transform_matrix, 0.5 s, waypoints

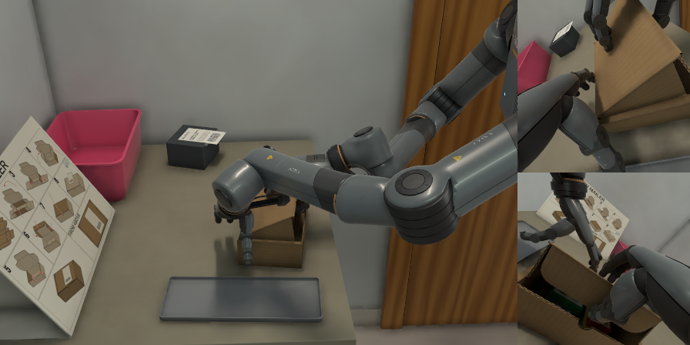R 563 21 875, 41 7 -91, 91 7 42, 53, tips 17 13 124, 27 82 125, 6 82 125, -16 80 121. L 642 125 827, -2 5 -100, -38 92 5, 96, tips 17 37 107, 32 -130 106, 6 -131 107, -20 -130 104. Base. Camera 394 1103 1577, 18 -85 -50, -98 -19 -3
right matrix: -0.093 0.905 0.414 0.563 0.995 0.069 0.074 0.021 0.038 0.419 -0.907 0.875; gripper: 0.053; thumb: 0.017 0.013 0.124; index: 0.027 0.082 0.125; middle: 0.006 0.082 0.125; ring: -0.016 0.080 0.121
left matrix: -0.926 -0.377 -0.020 0.642 -0.377 0.925 0.048 0.125 0.001 0.052 -0.999 0.827; gripper: 0.096; thumb: 0.017 0.037 0.107; index: 0.032 -0.130 0.106; middle: 0.006 -0.131 0.107; ring: -0.020 -0.130 0.104
base: 0.000 0.000 0.000

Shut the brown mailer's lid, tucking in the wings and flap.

right matrix: -0.076 0.962 0.264 0.551 0.997 0.068 0.039 0.020 0.020 0.266 -0.964 0.869; gripper: 0.061; thumb: 0.017 0.006 0.124; index: 0.027 0.088 0.125; middle: 0.006 0.089 0.125; ring: -0.016 0.088 0.122
left matrix: -0.928 -0.373 -0.020 0.643 -0.373 0.926 0.048 0.125 0.001 0.052 -0.999 0.826; thumb: 0.017 0.036 0.108; index: 0.032 -0.129 0.107
